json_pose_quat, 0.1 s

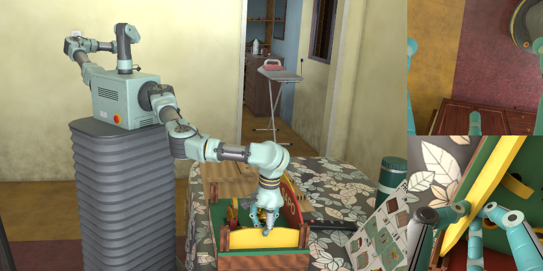R -60 -786 139, 2 4 -100, 68 73 5, 1, tips 0 -14 146, 5 4 146, -5 4 146. L 361 502 338, 0 0 -100, 0 -100 0, 142, tips 0 82 147, 71 -41 147, -71 -41 147. Base. Camera -886 -1298 737, 70 65 -30, 68 -73 1
{"right": {"position": [-0.060, -0.786, 0.139], "rotation": [0.001, 0.366, 0.930, 0.024], "gripper": 0.001, "thumb": [0.000, -0.014, 0.146], "index": [0.005, 0.004, 0.146], "middle": [-0.005, 0.004, 0.146]}, "left": {"position": [0.361, 0.502, 0.338], "rotation": [0.000, 1.000, 0.001, 0.000], "gripper": 0.142, "thumb": [0.000, 0.082, 0.147], "index": [0.071, -0.041, 0.147], "middle": [-0.071, -0.041, 0.147]}, "base": [0.000, 0.000, 0.000]}

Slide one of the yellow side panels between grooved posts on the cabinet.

{"right": {"position": [-0.060, -0.786, 0.141], "gripper": 0.000, "thumb": [0.000, -0.015, 0.146], "index": [0.004, 0.004, 0.146], "middle": [-0.004, 0.004, 0.146]}, "left": {"rotation": [0.001, 1.000, 0.001, -0.001]}}
